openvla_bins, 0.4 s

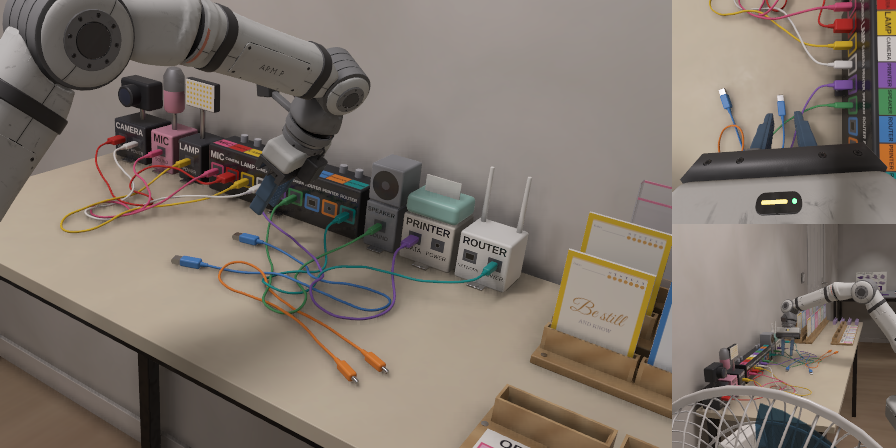R -103 -34 1110, -47 68 56, 48 -33 81, 29. Camera 508, 8 -91 -41

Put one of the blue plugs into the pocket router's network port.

116 131 132 130 118 124 67
